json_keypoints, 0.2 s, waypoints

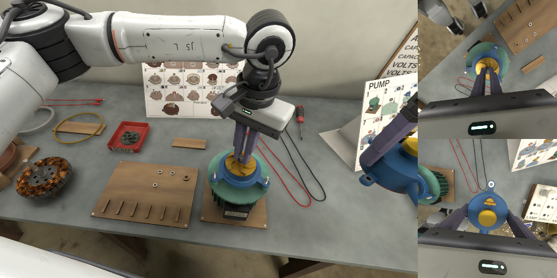R 451 -286 261, 0 0 -100, 15 -99 0, 108. L 427 14 205, 0 0 -100, 37 93 0, 12. Base. Head 15 48. Camera 147 20 562, 65 18 -74, 26 -97 0
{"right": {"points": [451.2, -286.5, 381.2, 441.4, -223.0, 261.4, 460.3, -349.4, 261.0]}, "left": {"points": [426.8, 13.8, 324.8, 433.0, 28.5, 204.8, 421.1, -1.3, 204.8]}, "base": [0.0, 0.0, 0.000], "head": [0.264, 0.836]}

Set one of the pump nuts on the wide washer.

{"right": {"points": [450.4, -285.8, 385.9, 441.5, -227.4, 266.1, 458.8, -343.8, 265.8]}, "left": {"points": [425.6, 14.4, 324.8, 433.6, 33.9, 204.8, 418.1, -5.2, 204.8]}, "head": [0.266, 0.835]}
